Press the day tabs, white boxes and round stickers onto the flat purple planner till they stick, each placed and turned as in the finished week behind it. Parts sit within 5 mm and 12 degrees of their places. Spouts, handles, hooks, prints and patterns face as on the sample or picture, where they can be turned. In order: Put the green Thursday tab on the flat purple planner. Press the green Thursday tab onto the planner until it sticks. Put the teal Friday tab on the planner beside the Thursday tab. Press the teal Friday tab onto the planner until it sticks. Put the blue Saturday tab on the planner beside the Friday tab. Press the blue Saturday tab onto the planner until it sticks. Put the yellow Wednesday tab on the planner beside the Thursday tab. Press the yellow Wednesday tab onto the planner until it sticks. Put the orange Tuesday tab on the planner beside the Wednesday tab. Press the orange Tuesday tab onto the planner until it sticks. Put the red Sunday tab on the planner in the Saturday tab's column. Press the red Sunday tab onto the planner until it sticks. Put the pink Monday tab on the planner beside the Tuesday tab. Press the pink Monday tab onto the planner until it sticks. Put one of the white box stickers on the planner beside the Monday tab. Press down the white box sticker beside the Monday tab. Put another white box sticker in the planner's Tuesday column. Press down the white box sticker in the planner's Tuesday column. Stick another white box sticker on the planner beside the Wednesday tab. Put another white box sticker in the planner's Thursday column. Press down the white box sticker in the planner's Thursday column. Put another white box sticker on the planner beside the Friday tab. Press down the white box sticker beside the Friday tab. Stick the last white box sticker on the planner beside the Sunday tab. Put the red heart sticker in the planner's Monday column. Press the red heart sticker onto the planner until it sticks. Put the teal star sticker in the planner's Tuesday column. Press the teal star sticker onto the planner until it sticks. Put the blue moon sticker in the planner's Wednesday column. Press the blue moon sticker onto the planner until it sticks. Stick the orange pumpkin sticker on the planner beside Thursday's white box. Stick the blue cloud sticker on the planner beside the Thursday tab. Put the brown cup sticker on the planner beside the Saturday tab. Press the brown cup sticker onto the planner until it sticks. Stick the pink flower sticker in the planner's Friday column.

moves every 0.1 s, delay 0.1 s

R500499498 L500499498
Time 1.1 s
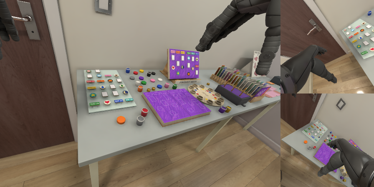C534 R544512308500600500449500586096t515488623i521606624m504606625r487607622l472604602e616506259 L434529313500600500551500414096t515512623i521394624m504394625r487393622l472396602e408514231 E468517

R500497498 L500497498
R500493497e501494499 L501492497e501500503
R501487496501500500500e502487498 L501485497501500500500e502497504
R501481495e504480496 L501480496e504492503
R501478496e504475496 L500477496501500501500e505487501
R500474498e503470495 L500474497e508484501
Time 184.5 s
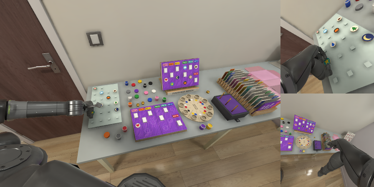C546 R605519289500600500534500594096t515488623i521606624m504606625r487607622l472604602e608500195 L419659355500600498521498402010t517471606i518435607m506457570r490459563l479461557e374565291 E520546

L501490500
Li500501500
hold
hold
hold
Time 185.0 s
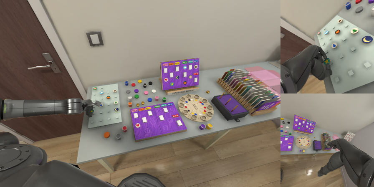C546 R605519289500600500534500594096t515488623i521606624m504606625r487607622l472604602e608500195 L419657355500600498521498402009t517470606i518435607m506457570r490459563l479461557e374564290 E520546

L503495500
L507490499m500500501
L519489495r500500501
L531493490l500500501
L544496485t500500501m500500501
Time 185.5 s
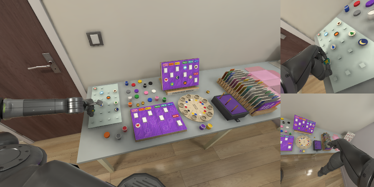C546 R605519289500600500534500594096t515488623i521606624m504606625r487607622l472604602e608500195 L426654353500600498521498402009t517470606i518435607m506457571r490459563l479461557e375565291 E520546

L551498483r500500501e516519523
L555500482m500500501e520522527
L555500483e525525529
L553500482e528528528
L554500481m500500501l500500501e533530528
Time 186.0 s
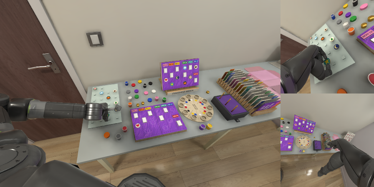C546 R605519290500600500534500594096t515488623i521606624m504606625r487607622l472604602e607500195 L452654344500600498521498402009t517470606i518435607m506457572r490459564l479461558e385576304 E520546

L553500482r500500501e537530527
L555499482e542530527
L554500482e546530525
L554500482e550529522
L554500482e553527518
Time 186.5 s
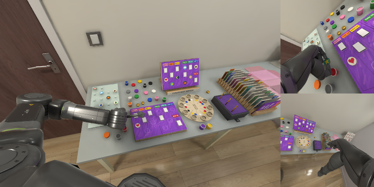C546 R605519289500600500534500594096t515488623i521606624m504606625r487607622l472604602e607500195 L478653335500600498521498402009t517470607i518435607m506457573r490459565l478461559e406591316 E520546

L553500482e555525515
L551501482e554522511
L546502484e550519506
L537505487e541515502
L527510491
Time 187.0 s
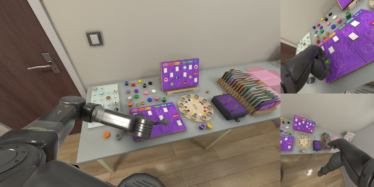C546 R604519290500600500534500594096t515488623i521606624m504606625r487607622l472604602e607500195 L502655326500600498521498402009t517470607i518435607m506457573r490459565l478461559e431602321 E520546

L514512495
L505511498
L500508500
L499504501
L499501501
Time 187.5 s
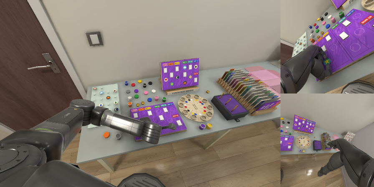C546 R604519289500600500534500594096t515488623i521606624m504606625r487607622l472604602e607500195 L506659325500600498521498402009t517470607i518435607m506457573r490459565l478461559e435605320 E520546

hold
L499500500
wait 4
L498499500
hold
hold
hold
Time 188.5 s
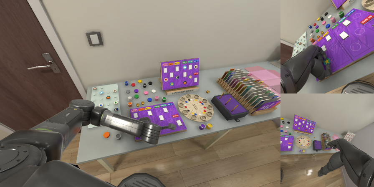C546 R604519289500600500534500594096t515488623i521606624m504606625r487607622l472604602e607500195 L506659325500600498521498402009t517470607i518435607m506457573r490459565l478461559e435605320 E520546

L499501501
L499502501t501502500i500499501
Lt500504500i499496501m500499501r500500501
Lt500505500i499495500m500499502l501500501
hold
L499499500m500500501
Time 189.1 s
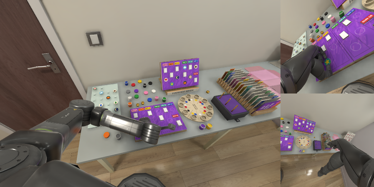C546 R604519289500600500534500594096t515488623i521606624m504606625r487607622l472604602e607500195 L506660325500600498521498402014t517474607i517432608m506456574r490459566l479461559e435605320 E520546

L500498500t500501500
L500496500
L500493500499499499500
L500492498498500499500
L501493491496500499500
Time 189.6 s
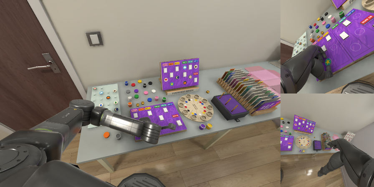C546 R604519289500600500534500594096t515488623i521606624m504606625r487607622l472604602e607500195 L506658325500600497521497402017t517476607i517430607m506456575r490459566l479461560e434604320 E520546

L503496484494500499500
L503500484
L501504491
L500506497
L499506500e500499500
